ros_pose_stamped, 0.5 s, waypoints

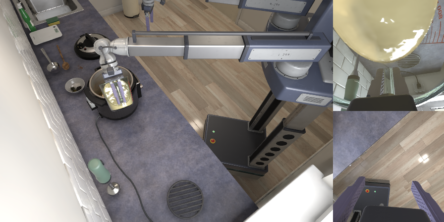R 795 -169 302, 0 0 -100, 0 -100 0, 80. L 767 452 344, -33 46 -82, -81 -58 0, 15. Camera 463 967 1118, 10 -54 -83, -98 -20 1
right_pose: {position: {x: 0.7948, y: -0.1693, z: 0.3024}, orientation: {x: 1.000, y: 0.000, z: -0.001, w: 0.001}}
right_gripper: {position: 0.0800}
left_pose: {position: {x: 0.7672, y: 0.4523, z: 0.3440}, orientation: {x: -0.850, y: 0.435, z: 0.264, w: 0.136}}
left_gripper: {position: 0.0149}

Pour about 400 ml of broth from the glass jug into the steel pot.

right_pose: {position: {x: 0.7937, y: -0.1695, z: 0.3040}, orientation: {x: 1.000, y: 0.000, z: 0.000, w: 0.001}}
left_pose: {position: {x: 0.7679, y: 0.4513, z: 0.3503}, orientation: {x: -0.844, y: 0.432, z: 0.283, w: 0.143}}
left_gripper: {position: 0.0009}
